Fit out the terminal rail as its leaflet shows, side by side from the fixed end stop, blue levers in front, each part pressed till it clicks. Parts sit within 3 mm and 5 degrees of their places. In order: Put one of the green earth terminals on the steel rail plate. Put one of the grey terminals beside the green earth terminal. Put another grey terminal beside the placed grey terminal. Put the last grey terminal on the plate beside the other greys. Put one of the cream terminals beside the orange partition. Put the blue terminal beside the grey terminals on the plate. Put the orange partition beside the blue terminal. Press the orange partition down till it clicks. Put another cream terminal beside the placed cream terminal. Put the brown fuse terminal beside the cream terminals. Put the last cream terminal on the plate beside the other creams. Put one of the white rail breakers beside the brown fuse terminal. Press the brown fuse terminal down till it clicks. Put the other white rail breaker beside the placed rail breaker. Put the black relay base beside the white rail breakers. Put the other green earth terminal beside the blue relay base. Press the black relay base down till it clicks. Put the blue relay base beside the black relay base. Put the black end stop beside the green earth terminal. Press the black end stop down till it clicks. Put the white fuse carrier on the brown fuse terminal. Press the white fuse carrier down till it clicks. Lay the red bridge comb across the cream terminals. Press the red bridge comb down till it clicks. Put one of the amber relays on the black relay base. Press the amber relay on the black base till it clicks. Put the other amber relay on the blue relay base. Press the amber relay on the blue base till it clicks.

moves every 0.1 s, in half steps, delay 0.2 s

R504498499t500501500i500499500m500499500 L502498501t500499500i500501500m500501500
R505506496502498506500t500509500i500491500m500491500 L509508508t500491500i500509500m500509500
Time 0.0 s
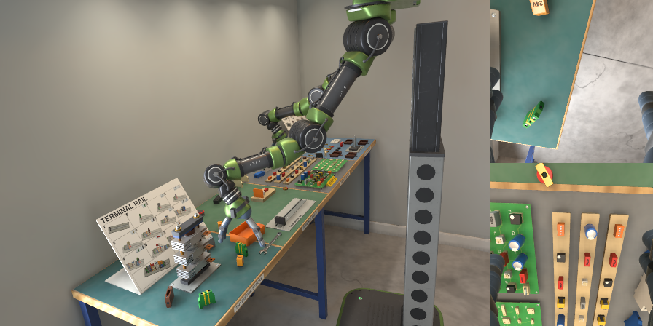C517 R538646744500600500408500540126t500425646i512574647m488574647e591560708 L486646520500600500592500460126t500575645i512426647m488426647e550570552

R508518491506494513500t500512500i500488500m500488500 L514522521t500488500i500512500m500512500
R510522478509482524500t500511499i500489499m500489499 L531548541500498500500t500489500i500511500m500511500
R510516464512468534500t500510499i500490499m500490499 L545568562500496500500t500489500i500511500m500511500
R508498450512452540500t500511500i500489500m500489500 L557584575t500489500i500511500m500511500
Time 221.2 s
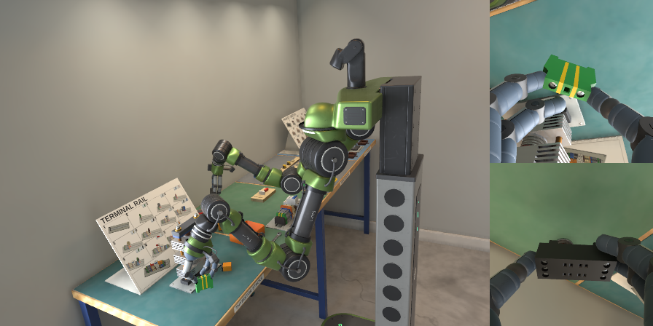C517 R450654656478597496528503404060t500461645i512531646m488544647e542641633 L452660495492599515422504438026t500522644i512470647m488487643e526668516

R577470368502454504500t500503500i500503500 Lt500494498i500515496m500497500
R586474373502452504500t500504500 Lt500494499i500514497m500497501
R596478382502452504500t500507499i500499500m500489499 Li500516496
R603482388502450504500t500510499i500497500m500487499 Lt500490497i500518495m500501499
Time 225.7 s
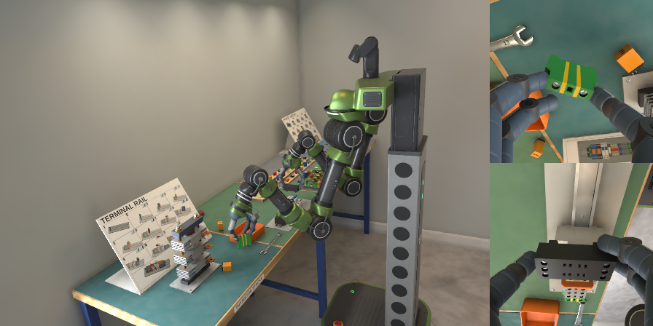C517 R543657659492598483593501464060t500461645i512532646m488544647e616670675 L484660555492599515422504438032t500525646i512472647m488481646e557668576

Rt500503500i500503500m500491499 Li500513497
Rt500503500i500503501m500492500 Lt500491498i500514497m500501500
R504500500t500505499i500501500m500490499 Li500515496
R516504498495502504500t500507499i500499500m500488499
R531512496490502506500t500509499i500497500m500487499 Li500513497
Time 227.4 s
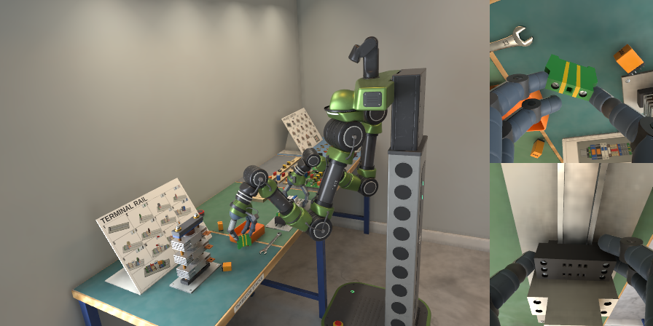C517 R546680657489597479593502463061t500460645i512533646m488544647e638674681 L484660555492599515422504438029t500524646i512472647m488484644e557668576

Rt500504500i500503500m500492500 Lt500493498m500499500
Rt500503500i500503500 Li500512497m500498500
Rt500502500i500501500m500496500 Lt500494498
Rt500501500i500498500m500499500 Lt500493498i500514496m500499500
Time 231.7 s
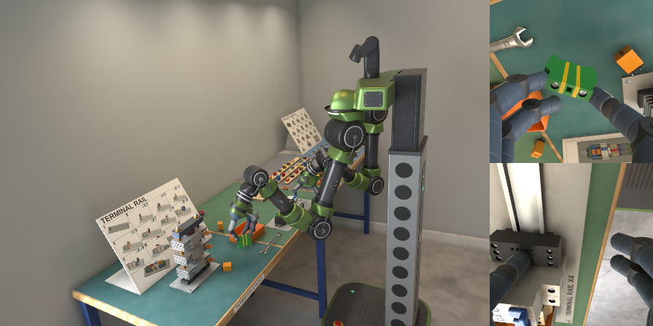C517 R557677650484598487592510462077t500451645i512545646m488545647e644675682 L484660554492598516422504438029t500524646i512471647m488484644e557668576

R498456501
R503446501t500495500 Lt500492498m500499501
R503442501t500489499 Lt500493498i500514497
R503438501t500489499 Li500513497m500499501
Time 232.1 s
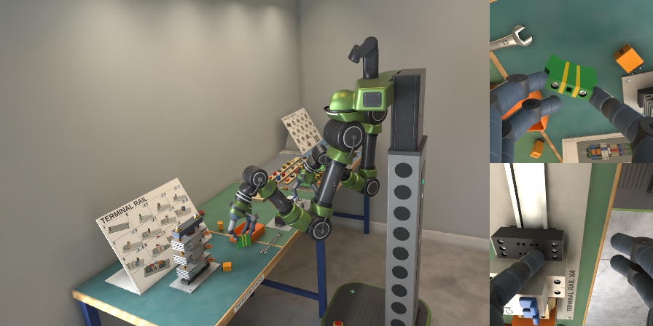C517 R557672650491598486592503462062t500466646i512545646m488545647e636674679 L484660555492599515422504438029t500524646i512471647m488484644e557668576

R489432500500502504500t500492499i500502500m500502500 Lt500494499m500499500
R464420498504504516500t500493500i500505500m500505500 Lm500499500
R438410502506510524500 Li500512497
R416404516507518527500m500503500 Lt500494498m500499500
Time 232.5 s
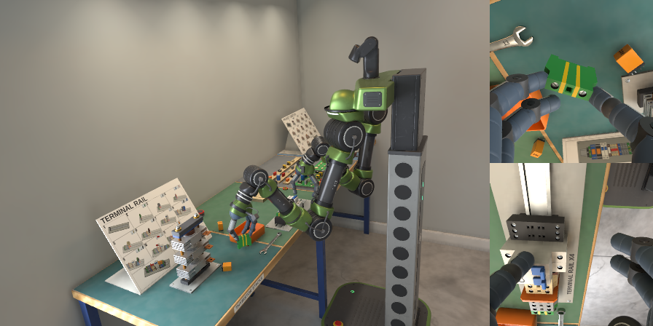C517 R556663650491598485592503462074t500454645i512545646m488545647e629673676 L484660555492599515422504438030t500524646i512471647m488483645e557668576

R406408535505530528500 Li500511497m500499500
R403420558503540523500
R407436578499548518500 Lt500492498i500513497
R411450594496554512500 Lt500489497i500515496m500502499
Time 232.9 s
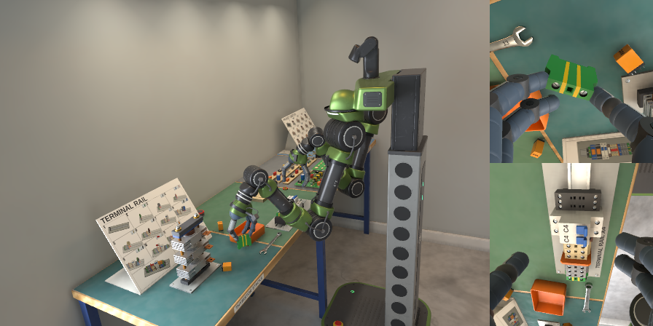C517 R543648652476597490587517454083t500450646i512549646m488550647e615669669 L484660555492599515422504438031t500525646i512472647m488482645e557668576

R418464606496556510500 Lt500488497i500516496m500503499
R426476613495558509500 Lt500489497
R433484619494556507500 Li500515496
R439492623493556505500 Lt500491497i500514496
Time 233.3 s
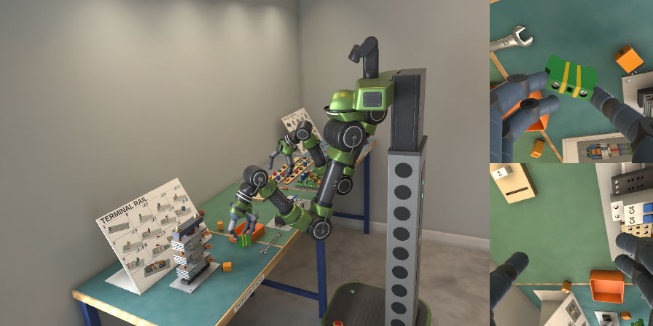C517 R525638669466594498565522428083t500450646i512549646m488550647e599662670 L484660555492599515422504438030t500524646i512472647m488483644e557668576

R443498628493556503500 Lt500491498m500499501
R449504632493556503500 Lt500492498i500513497
R455508636494554500500
R462514637494552500500 Lt500493498m500499500
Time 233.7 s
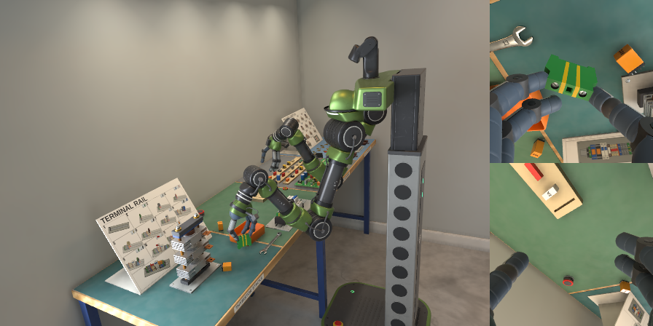C517 R514636690464593506538520410083t500450646i512549646m488550647e590657677 L484660555492599515422504438030t500524646i512471647m488483645e557668576

R467518639494552500500 Li500512497
R474522641494552500500 Lt500494499
R480526643494552500500 Li500513497
R484528643494550500500 Lt500493498i500514496
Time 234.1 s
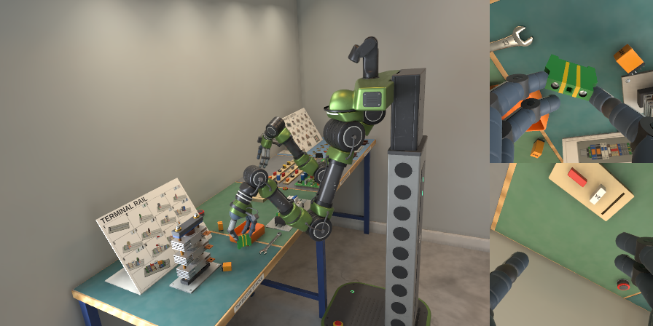C517 R507639713467594512509516402083t500450646i512549646m488550647e584653687 L484660555492599515422504438030t500524646i512471647m488482645e557668576

R489534644494548500500
R493538644494548500500 Li500512497
R497544644493548499500 Lt500492498i500513497
R503548642492548497500 Lt500490498i500514497m500501500
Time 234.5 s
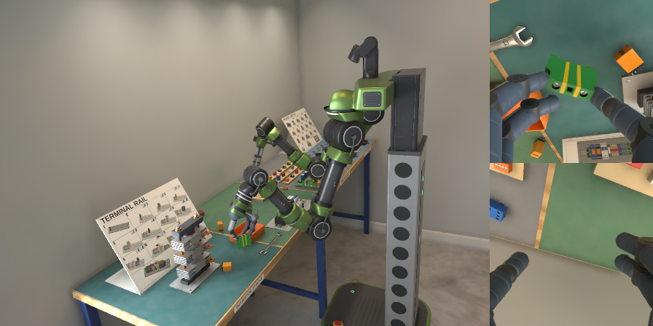C517 R504644737472594517480512403083t500450646i512549646m488550647e581648698 L484660555492599515422504438031t500525646i512472647m488482645e557668576

R506556638490546498500 Lt500490497
R509562635490546496500
R511570625488542496500 Lt500492498i500513497
R511574608485538495500 Lt500494498i500513497m500499500
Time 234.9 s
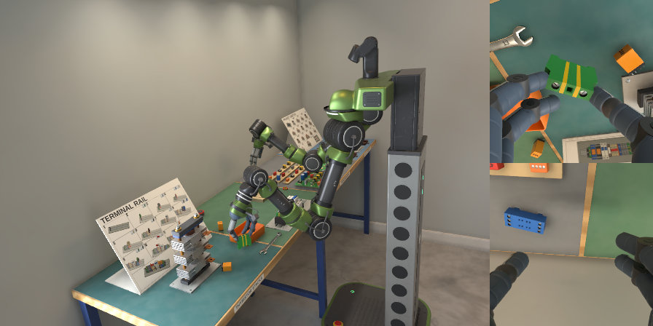C517 R503652758478596519457508410083t500450646i512549646m488550647e578643706 L484660555492599515422504438030t500524646i512472647m488483645e557668576

R507570584485532495500 Lt500494499i500512497
R504558557488524496500
R502542532490516498500 Lt500493498i500514496
hold
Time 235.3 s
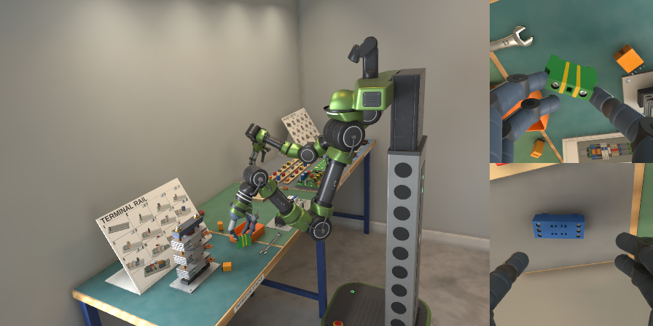C517 R504665778486598514436502423083t500450646i512549646m488550647e575633719 L484660555492599515422504438031t500525646i512471647m488482645e557668576

R502508504498504501500 Li500513497
Lt500491498i500514497
Lt500490497i500515496m500501499
Lm500502499
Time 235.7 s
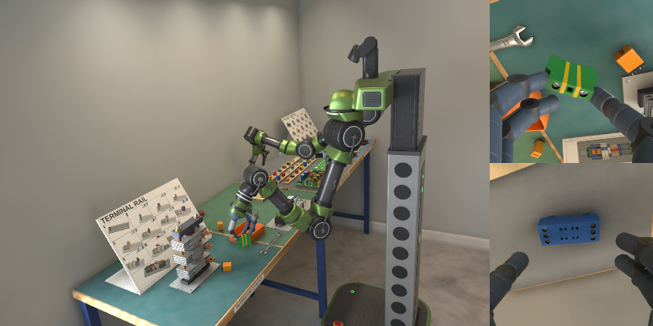C517 R504670781487598512432500427083t500450646i512549646m488550647e574631721 L484660555492599515422504438031t500525646i512472647m488482645e557668576

hold
Lt500490497i500516496
R503506501 Lm500501500
R504520500
R507538501
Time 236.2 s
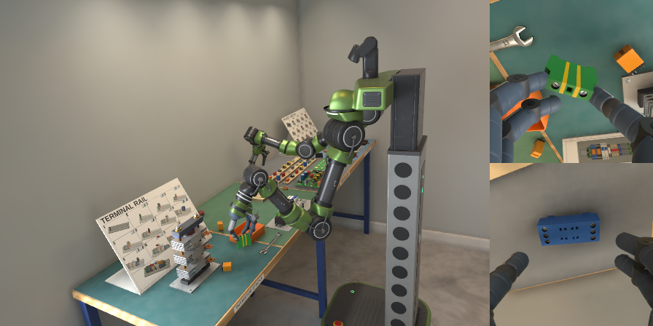C517 R504670781487598512432500427083t500450646i512549646m488550647e574631721 L484660555492599515422504438029t500524645i512472647m488484644e557668576

R506548500 Li500515496
R504550500t500501500i500498500m500499500
R503542501t500510500i500492500m500493500
R504534500t500506500i500495500m500494500 Lt500491498i500514496m500499500
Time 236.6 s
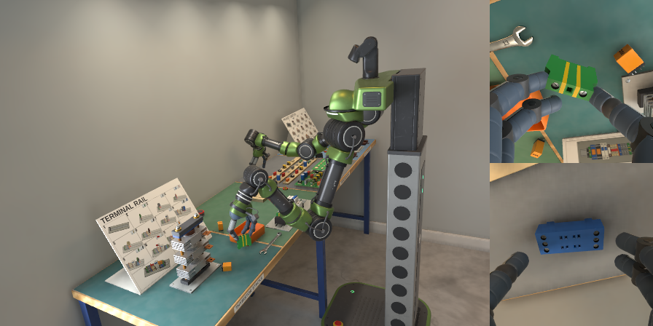C517 R505676781487598512432500427083t500450646i512549646m488550647e575633720 L484660555492599515422504438029t500524645i512472647m488484644e557668576

R504520500t500504500i500495500
R504512498t500504500i500495500m500495500
Li500515496
Rt500501500i500499500m500499500
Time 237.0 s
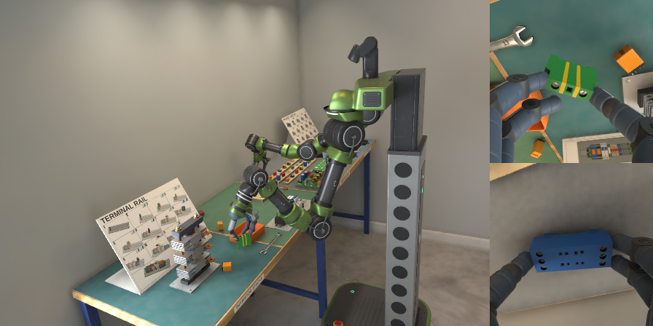C517 R505681781487598512432500427071t500456646i512544646m488544647e576633720 L484660555492599515422504438029t500524646i512472647m488484644e557668576

Rt500515498i500489499m500489499
R503496501t500530493i500477497m500478497
R503490501t500537489i500472494m500472494
R503480501t500531492i500475496m500475496
R502470499t500528493i500476496m500477496
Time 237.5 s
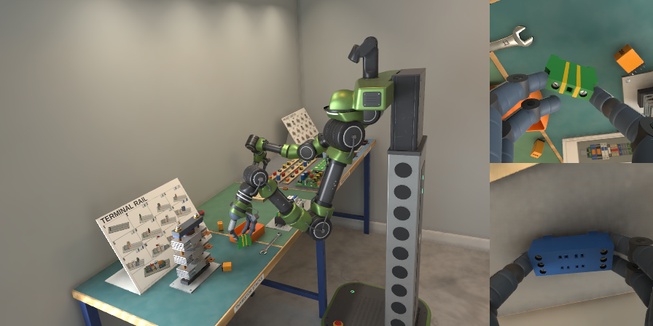C517 R505682781487598512432500427066t500459645i512542646m488542647e576633720 L484660555492599515422504438030t500524646i512472647m488483644e557668576

R504468498t500523495i500479497m500480497
Rt500521497i500481498m500482498
R503488501t500520497i500482498m500483498
Rt500519497i500483498m500484498
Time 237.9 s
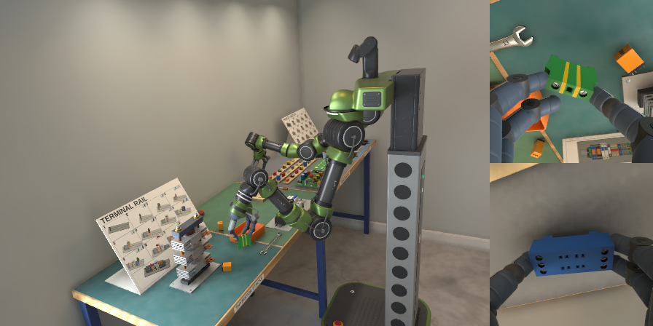C517 R505677781487598512432500427066t500459645i512542646m488542647e576633720 L484660555492599515422504438030t500524646i512472647m488483644e557668576

Rt500519497
hold
R504496498t500518497i500484498m500485498
R504484490503496501500
R505466476507490501500t500521497i500481498m500482498
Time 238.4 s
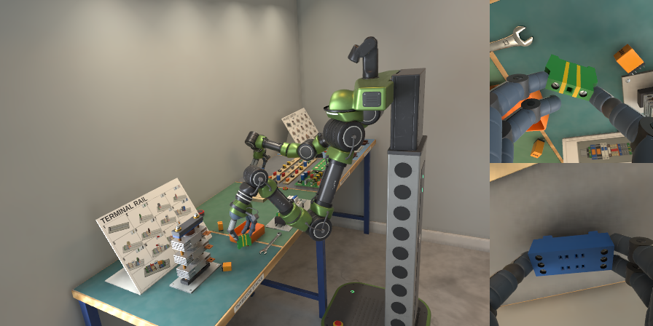C517 R505677781487598512432500427066t500459645i512542646m488542647e576633720 L484660555492599515422504438030t500524646i512472647m488483644e557668576

R499440451512480502500t500533492i500472495m500473495
R491418428517472504500t500540487i500466492m500467492
R484404405520466502500
R480400391522464502500
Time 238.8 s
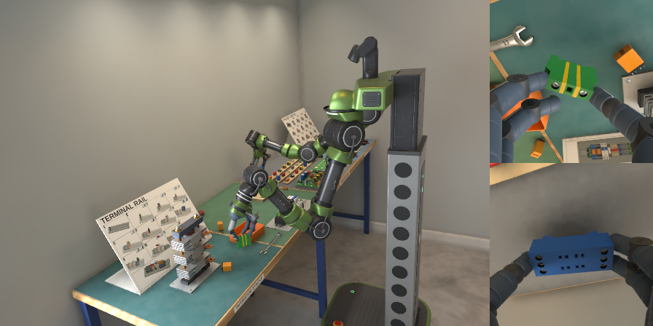C517 R505671776485598515437503422066t500459645i512542646m488542647e577638715 L484660555492599515422504438030t500524646i512472647m488483644e557668576

R479400383522464500500t500538489i500467493m500468493
R482402380520464500500
R490406376520464500500t500537489i500468493m500469493
R495408374518462501500
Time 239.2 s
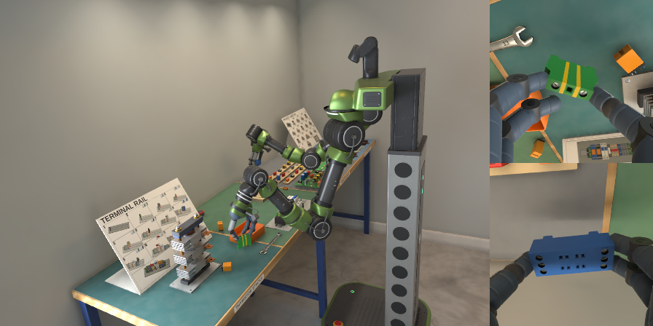C517 R502656761481595523452512413065t500460645i512542646m488542647e577642706 L484660555492599515422504438030t500524646i512472647m488483644e557668576

R502412369518462501500
R508416369518462501500
R517420365517464499500t500536489i500469493
R523424364517464499500
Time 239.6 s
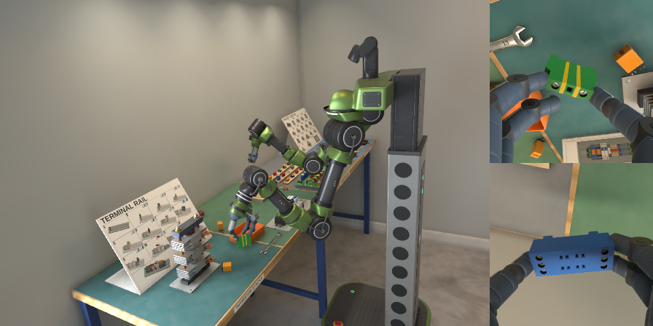C517 R500640740474592529472522406065t500460645i512542646m488542647e577645695 L484660555492599515422504438030t500524646i512472647m488483644e557668576

R534430364515462500500
R541436366515460500500
R552442365513460499500
R559450367512458497500
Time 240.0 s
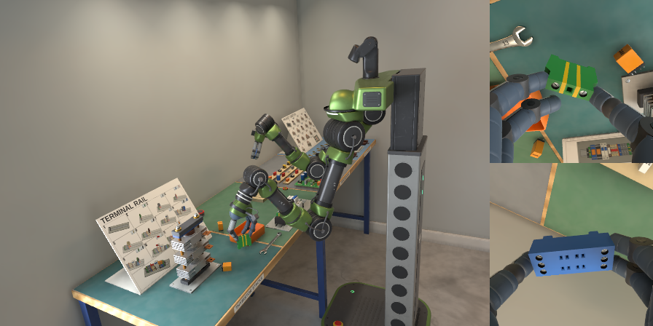C517 R504626714467589532495532406065t500460645i512542646m488542647e579648679 L484660555492599515422504438030t500524646i512472647m488483644e557668576

R567462370512456497500
R573472374511454495500
R578488381510450494500
R582506385509446490500
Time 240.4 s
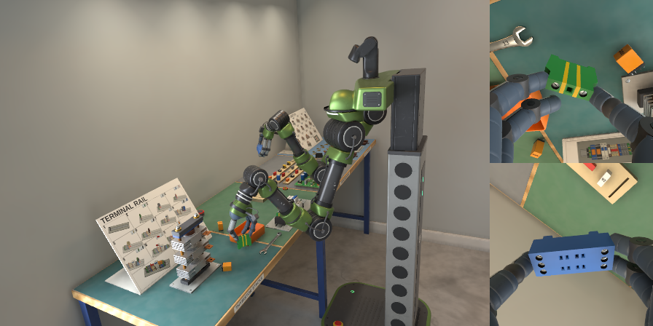C517 R512619695461587530515539409065t500460645i512542646m488542647e582650670 L484660555492599515422504438030t500524646i512472647m488483644e557668576

R581532399505442487500
R576556412501442482500
R571580431497444477500
R565600447491448473500
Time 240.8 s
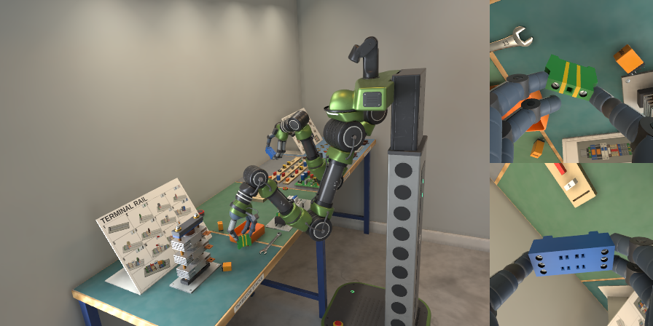C517 R526620673456588521547542423065t500460645i512542646m488542647e595658661 L484660555492599515422504438030t500524646i512472647m488483644e557668576

R561614464487454469500
R560622477482460466500
R564624488476468463500
R567624494473476461500
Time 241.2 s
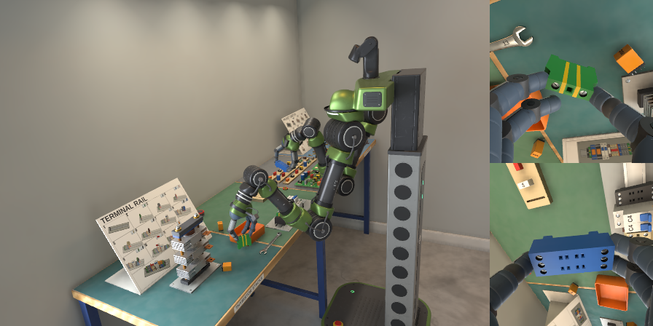C517 R536634664465593507571532437065t500460645i512542646m488542647e605664665 L484660555492599515422504438030t500524646i512472647m488483644e557668576

R560618499475484467500
R548612500481490475500
R529594501488496486500
R516574502
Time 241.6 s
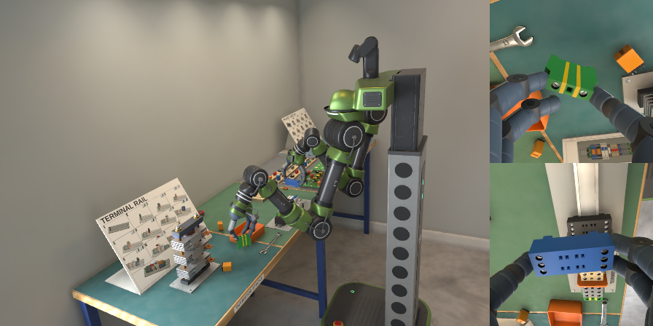C517 R547658662487599489585505448065t500460645i512542646m488542647e623672676 L484660555492599515422504438030t500524646i512472647m488483644e557668576

R507544501
hold
R503506501
hold
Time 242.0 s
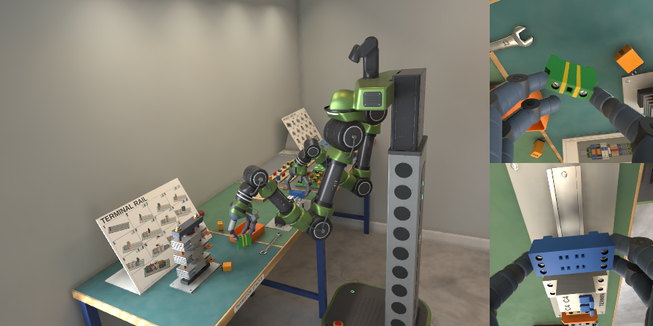C517 R550669662492599485586499449065t500460645i512542646m488542647e630674678 L484660555492599515422504438030t500524646i512472647m488483644e557668576

hold
hold
R499514498
R498530496502500499500t500536490m500470493
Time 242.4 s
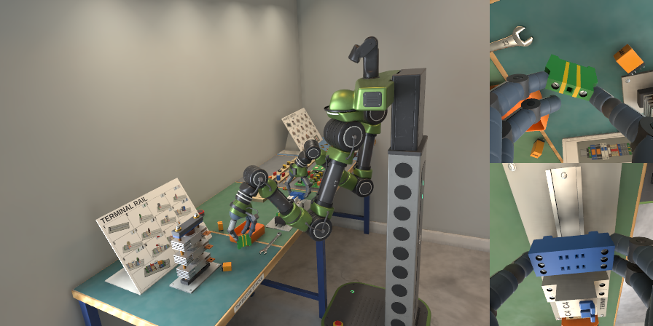C517 R550670662492598485586499449065t500460645i512542646m488542647e631674679 L484660555492599515422504438030t500524646i512472647m488483644e557668576

R498542494
R498542494
R500536496
R501532497
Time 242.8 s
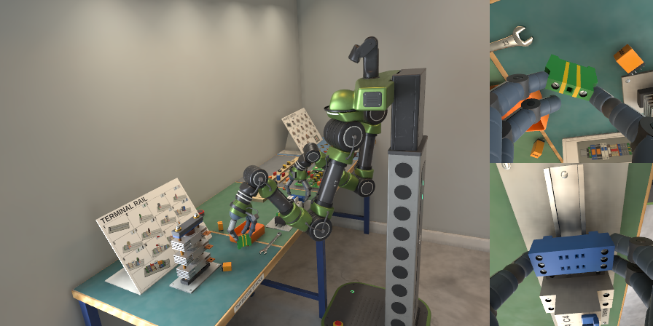C517 R549675661492599486586499448065t500460645i512542646m488542647e633674679 L484660555492599515422504438030t500524646i512472647m488483644e557668576

R504528498
R504530500
R505532502
R505540502
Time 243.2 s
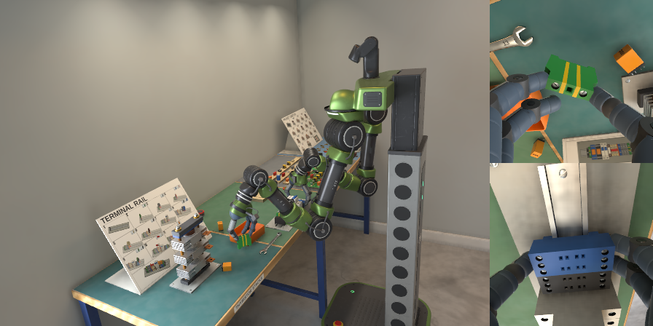C517 R549680661492599485586499449065t500460645i512542646m488542646e636674680 L484660555492599515422504438030t500524646i512472647m488483644e557668576

R505542502i500470495m500471495
Rt500535490i500471495
Rm500472496
hold
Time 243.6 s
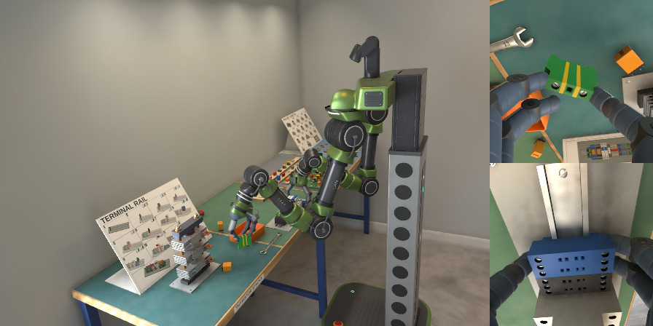C517 R549681661491598485586500449065t500459644i512542645m488542645e638674681 L484660554492598516422504438030t500524646i512472647m488483644e557668576

Rt500534492i500472496
R507536501
R505526502t500518497i500485499m500486499 L502490510499502503500
R504508500t500501500i500499500m500500501 L506480526498504505500
R503496501t500499500i500501500m500501500 L507468558497510508500
R503486501t500498500i500503500m500502500 L506462597495518509500
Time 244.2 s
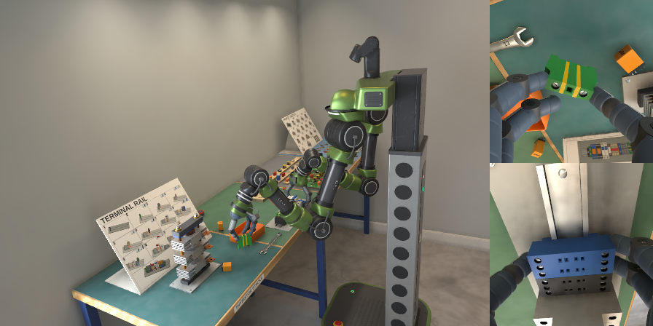C517 R549681661491598485586500449066t500459643i512542645m488542645e638674681 L484660555492598515421503438030t500524646i512472647m488483644e557668576

R503482501500500500500t500497500i500503500m500503500 L505464632495526509500
Rt500494500i500505500m500505500 L508470653497530508500
R503480501t500495502i500504501 L512476662499532507500
R502466499i500502501m500502501 L517482664500532506500
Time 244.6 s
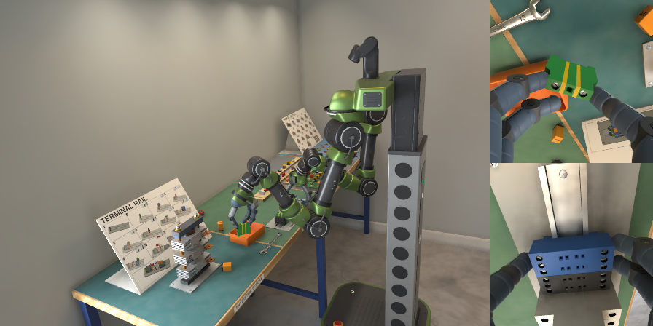C517 R549680661492599485586499449073t500455644i512545645m488545646e636675680 L484654571489598513415497447030t500524646i512472647m488483644e556669580

R502442516501502502500t500513502i500489501m500489501 L523486664502532506500
R507420547504506500500t500513501i500487501m500487501 L534488664502534504500
R513416588509510501500t500512500i500488500m500488500 L544488662502534504500
R518432627512516497500t500506500i500488500m500488500 L554490660502534504500
